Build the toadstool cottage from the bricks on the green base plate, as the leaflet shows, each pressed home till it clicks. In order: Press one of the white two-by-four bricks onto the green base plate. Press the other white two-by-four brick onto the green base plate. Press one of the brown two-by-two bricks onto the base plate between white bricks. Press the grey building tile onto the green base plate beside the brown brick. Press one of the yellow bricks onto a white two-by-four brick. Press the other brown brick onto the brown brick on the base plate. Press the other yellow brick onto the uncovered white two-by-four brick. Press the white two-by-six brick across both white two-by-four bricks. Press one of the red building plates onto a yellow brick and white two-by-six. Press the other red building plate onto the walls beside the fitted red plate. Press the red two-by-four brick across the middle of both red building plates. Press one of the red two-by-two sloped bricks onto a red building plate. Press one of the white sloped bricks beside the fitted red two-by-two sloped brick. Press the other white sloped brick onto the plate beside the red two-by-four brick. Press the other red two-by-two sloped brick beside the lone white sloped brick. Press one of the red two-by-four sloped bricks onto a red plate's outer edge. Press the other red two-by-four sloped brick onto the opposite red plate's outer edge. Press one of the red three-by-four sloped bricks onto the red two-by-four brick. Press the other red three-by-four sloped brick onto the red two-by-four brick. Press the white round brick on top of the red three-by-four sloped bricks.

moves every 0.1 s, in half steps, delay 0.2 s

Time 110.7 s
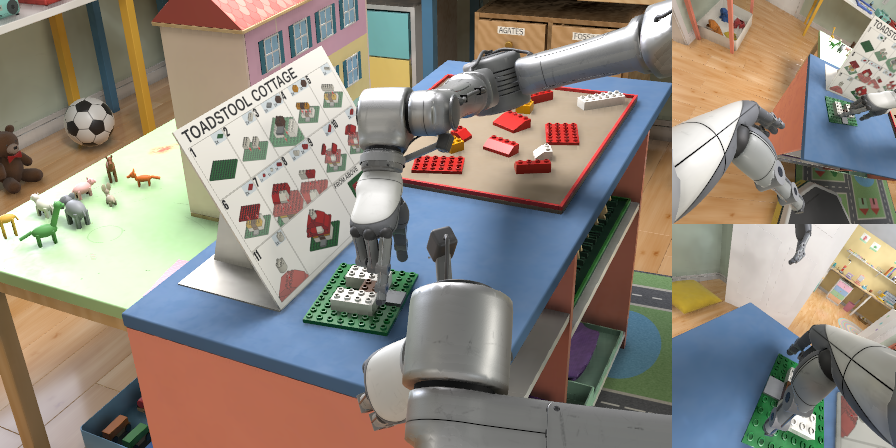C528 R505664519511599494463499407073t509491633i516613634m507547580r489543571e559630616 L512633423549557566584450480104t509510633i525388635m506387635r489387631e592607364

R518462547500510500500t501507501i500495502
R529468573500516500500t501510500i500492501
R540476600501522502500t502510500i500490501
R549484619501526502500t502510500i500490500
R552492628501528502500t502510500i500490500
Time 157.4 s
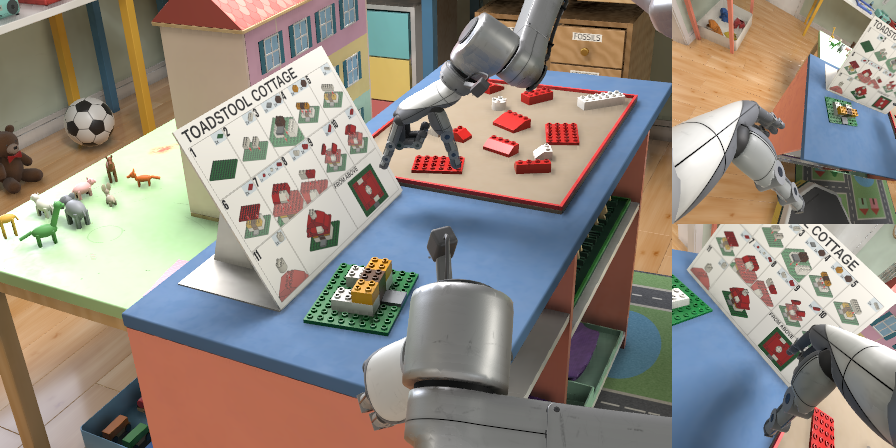C528 R523654594500600500402500519074t509490633i517612634m507547580r489544571e602580655 L512633423549557566584450480104t509510633i525388635m506387635r489387631e591609364

R575502616500490500500
R580502612500490500500
R583504609500488500500e596444472
R586504606500488500500e587452469
R590504603498490501500
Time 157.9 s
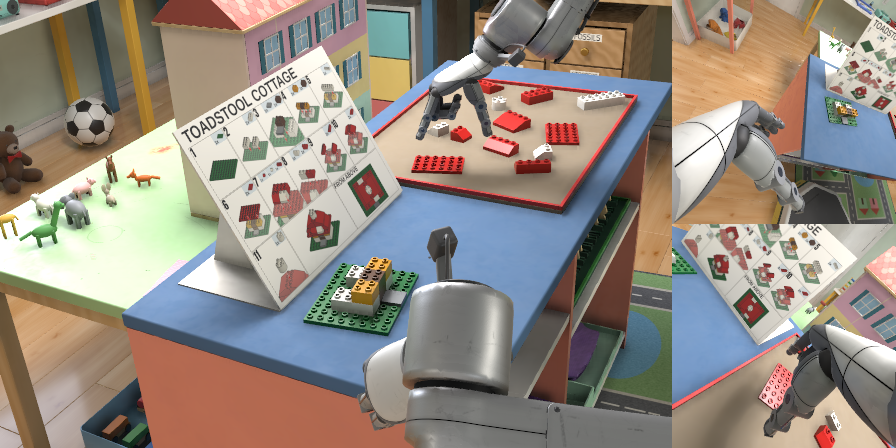C528 R542654624500600501400500509074t509490633i517612634m507547580r489544571e636561654 L512633423549557566584450480104t509510633i525388635m506387635r489387631e591609365

R595504601499490498500
R598504596499490498500
R599504593500490500500
R604504589500490500500
R608504588499490498500
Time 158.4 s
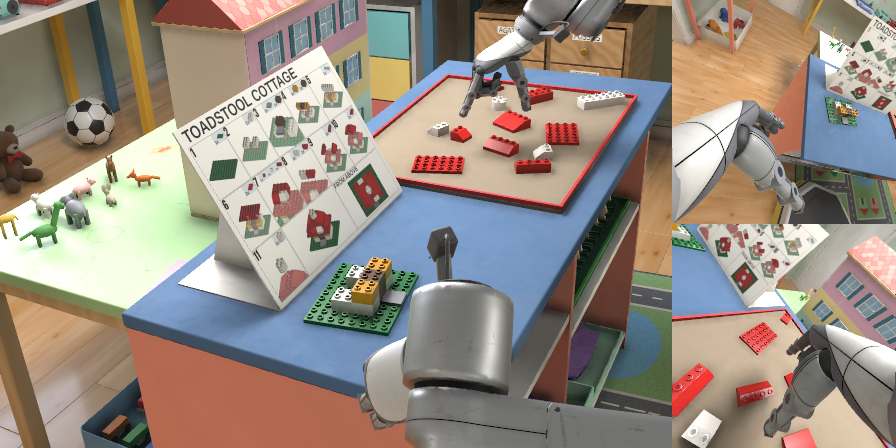C528 R565654650500600500400500499074t509490633i517612634m507547580r489544571e656549644 L512633423549557566584450480104t509510633i525388635m506387635r489387631e591609365

R609504586499490498500
R608504584499490498500
R612506580499492498500
R613506578499492498500
R612506576500492500500
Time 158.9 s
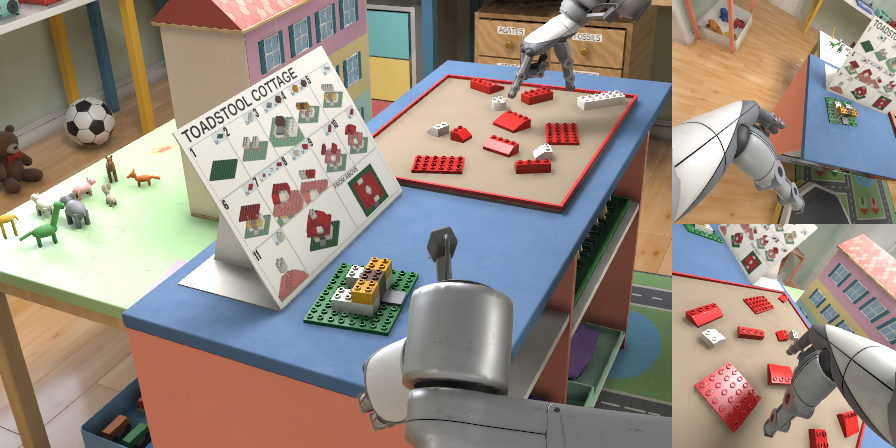C528 R593654672500600500400500490074t509490633i517612634m507547580r489544571e663543638 L512633423549557566584450480104t509510633i525388635m506387635r489387631e591609365

R612510576500492500500
R603514569499494498500e468508519
R589518558499494498500e445506525
R565524543499496498500e443510526
R544528530e455516524
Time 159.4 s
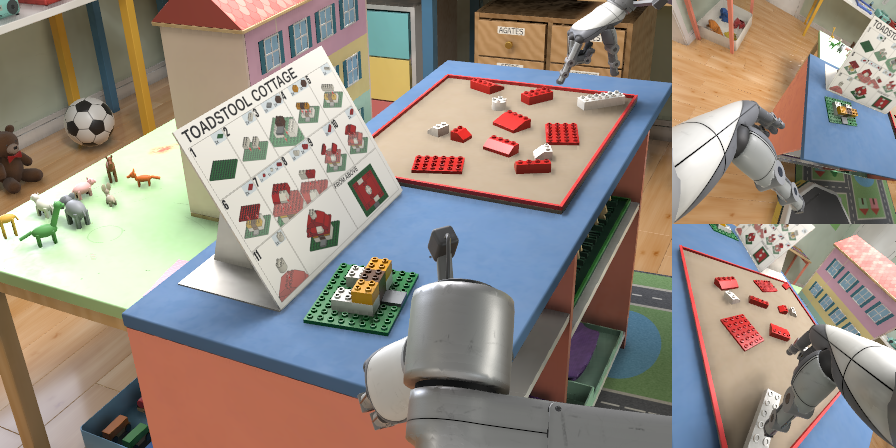C528 R621655690499600500401499484074t509490633i517612634m507547580r489544571e662545640 L512633423549557566584450480104t509510633i525388635m506387635r489387631e591609365

R525528517499498498500e469512515
R511524509e480506509
R505518503e486500503
R503510501e489496499
Re493494498
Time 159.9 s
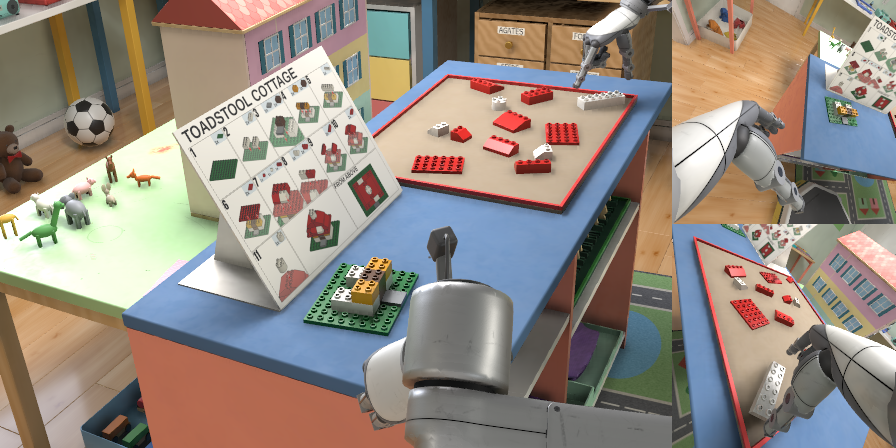C528 R629660695500600500402500481074t509490633i517612634m507547580r489544571e651549646 L512633423549557566584450480104t509510633i525388635m506387635r489387631e591609365

hold
hold
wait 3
R501506504
R501508504
hold
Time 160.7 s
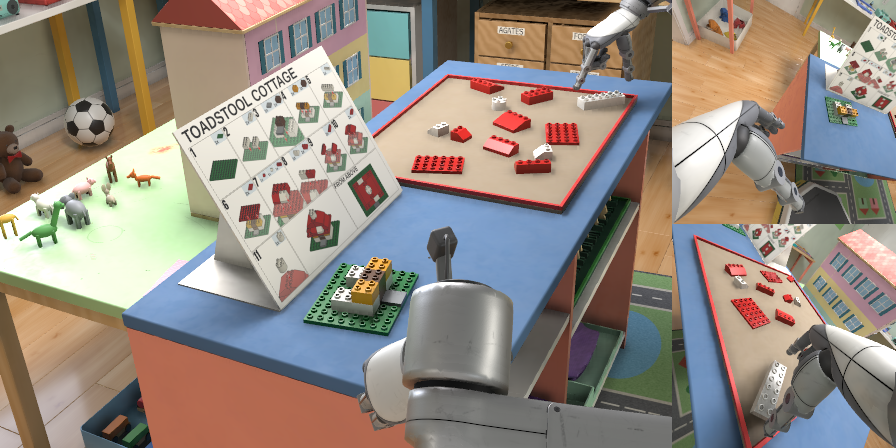C528 R629661695500600500402500481074t509490633i517612634m507547580r489544571e649549646 L512633423549557566584450480104t509510633i525388635m506387635r489387631e591609365

hold
hold
R503518501500502500500e486494509 Le497494503
R501534502e474506517
R501540504e470514517
R501538502t501505501i500498501e476516510
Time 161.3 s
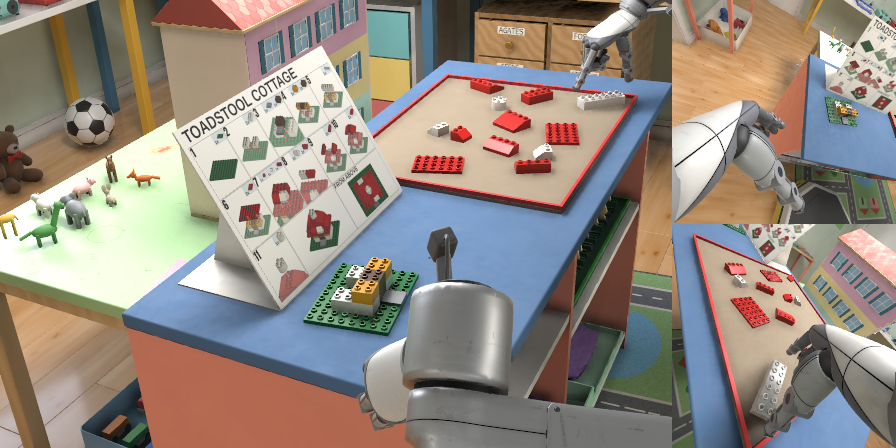C528 R629662695500600500402500482074t509490633i517612634m507547580r489544571e647550647 L512633423549557566584450480104t509510633i525388635m506387635r489387631e591609365

R503524501t501508501i499495501e483508506
R503516501e489502504
R503512501t501505500i500495500e494498500
Rt501504500i500494500e496496499
R503508501t500505501i500494502
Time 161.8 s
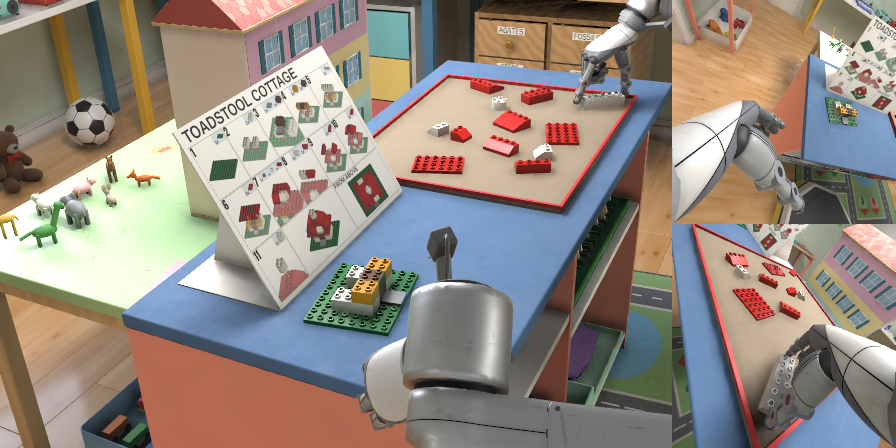C528 R629669695500600500402500482064t510497634i516608635m507547580r489544571e641554651 L512633423549557566584450480104t509510633i525388635m506387635r489387631e591608365

Rt500518502i500482503m500500497r500500498
Rt501531500i501470502r500500497
Rt501535499i502466501m500500496r500500497
Rt501535499m500500497r500500497
Rt501534499m500500497r500500497
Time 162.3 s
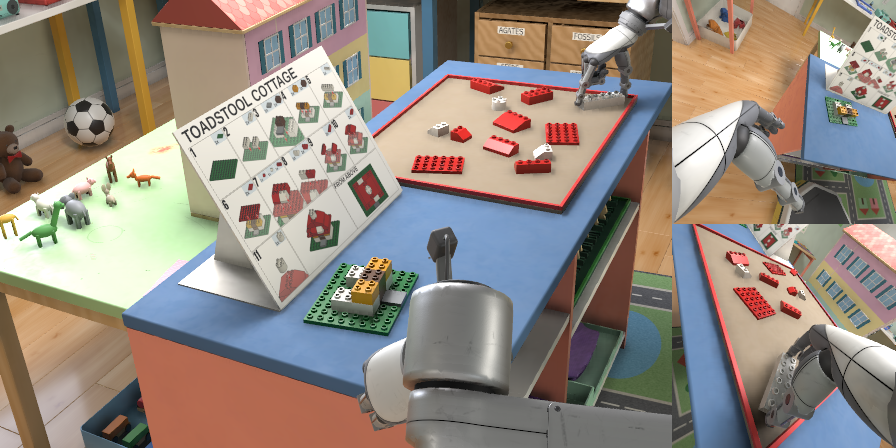C528 R629670695500600500402500482061t510499634i516605636m507547578r489544569e640554652 L512633423549557566584450480104t509510633i525388635m506387635r489387631e591608365

R501504504t501534499m500500497r500500497
R501488502t501534499m500500497r500501497
R499466498t501534499m500500497r500501497
R486446484500498500500t501534499m500500497r500501497
R467440465500494500500t502534499m500500497
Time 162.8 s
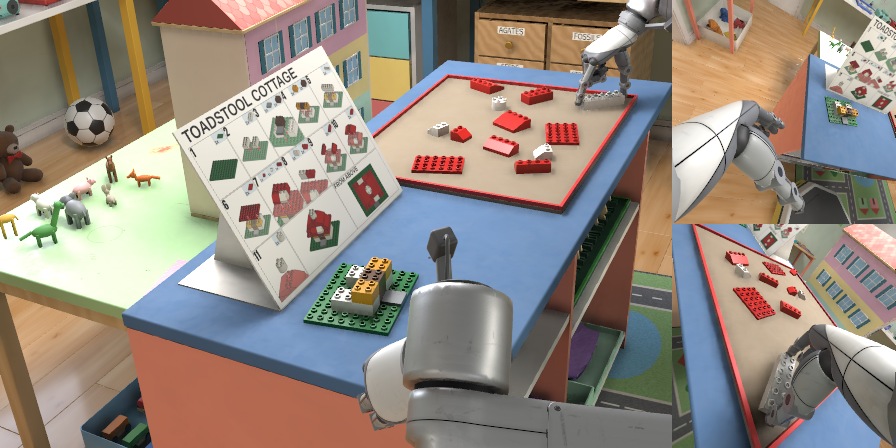C528 R629669695500600500402500482060t510499634i517604636m507547573r489544564e640554651 L512633423549557566584450480104t509510633i525388635m506387635r489387631e591608365

R441450438500490500500t502534499m500501498r500501498
R421466417499488503500t502534499m500501498
R411482405499486503500t502534499m500501499r500501499
R408492402498484501500t502534499m500501499
R408500402498482501500t502534499
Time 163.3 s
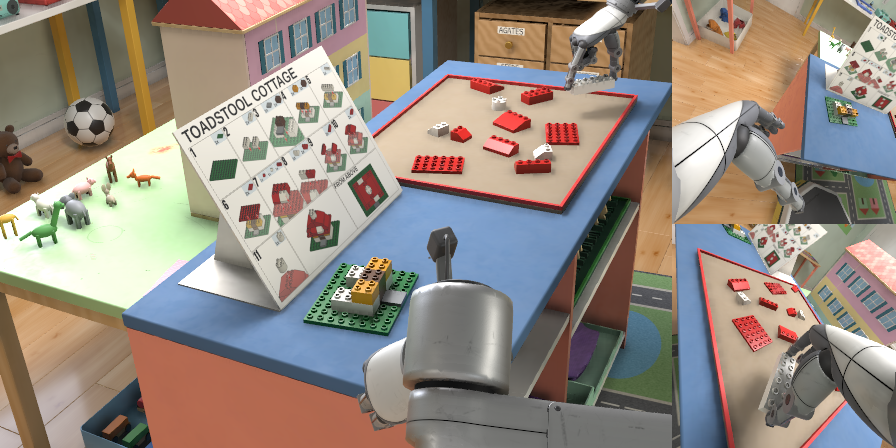C528 R617656683500600501403501476061t510499634i517604636m507548569r489546561e645538641 L512633423549557566584450480104t509510633i525388635m506387635r489387631e591608365

R410502402498482501500t502534499r500501500
R409504400499482503500t502534499
R410502402499482503500t502534499
R409502400499482503500t502534499
R411502399498482501500t502534499
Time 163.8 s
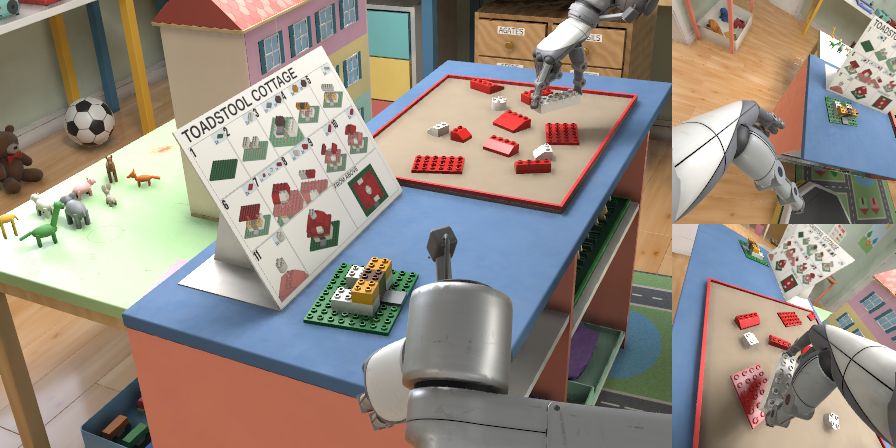C528 R593654657501600501408501462061t510499634i517604636m507549568r489547560e646532635 L512633423549557566584450480104t509510633i525388635m506387635r489387631e591608365

R413502399498480501500t502534499
R413502399499480503500t502534499
R413502399499480503500t502534499
R413502399499480503500t502534499
R415502398499480503500t503535499
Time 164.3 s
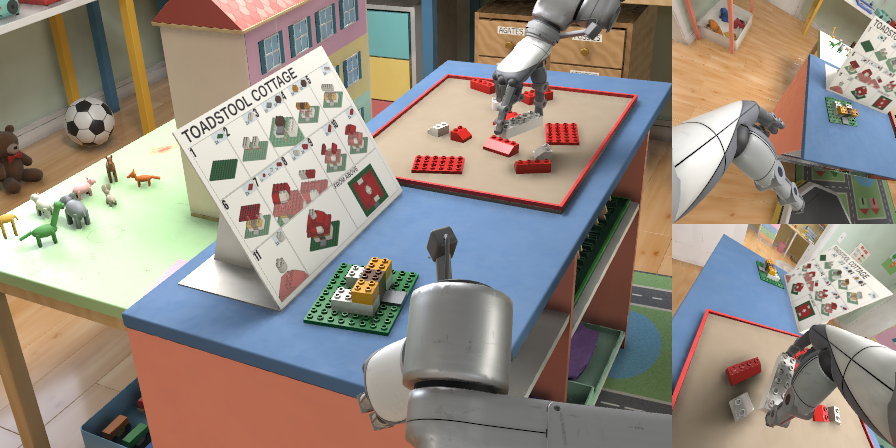C528 R570654630501600501415501447061t510499634i517604636m507549568r489547560e642535639 L512633423549557566584450480104t509510633i525388635m506387635r489387631e591608365

R417502397497480503500t503535499
R424502405496482501500t503534499
R431502416498484501500t503534499e411530500
R435502419499486503500t503534499e413526492
R434502417497486503500t503535499e406518477
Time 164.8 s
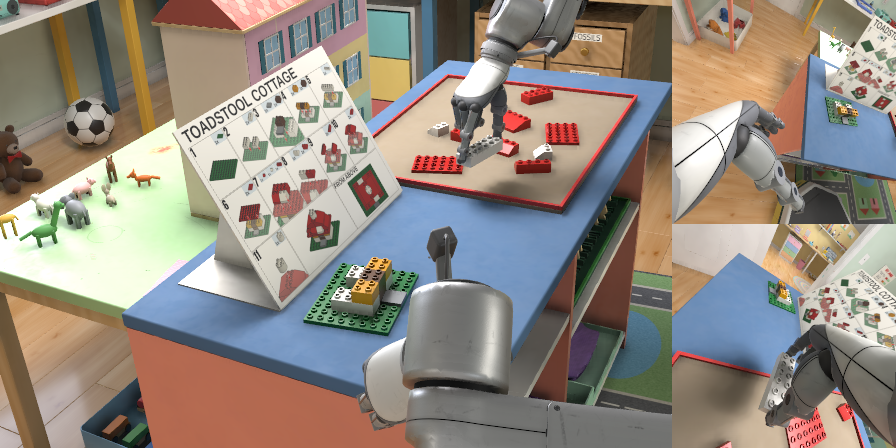C528 R548654603501600501426502432061t510499634i517604636m507549568r489547560e623542643 L512633423549557566584450480104t509510633i525388635m506387635r489387631e591608365

R431500409497484503500t503535499
R424502401496482501500t503535499
R421502398496482501500t503535499
R425502397496482501500t503535499
R429500404497484503500t503535499e405518433
